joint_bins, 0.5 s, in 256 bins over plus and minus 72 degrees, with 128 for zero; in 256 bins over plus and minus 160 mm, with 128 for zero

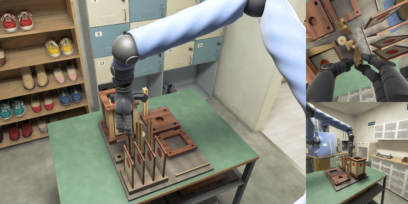R joints 123 15 -117 102 -66 26 32, 737 23 182, 0 0 -100, -80 61 0, 4, tips 0 -15 176, 15 19 179, -15 4 175. Torso joints 643. Base. Camera 67 369 880, 65 -46 -61, -56 -83 2

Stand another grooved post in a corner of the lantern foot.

132 128 128 127 127 132 127 0 128 128 128 128 126 127 128 128 128 128 128 128 128
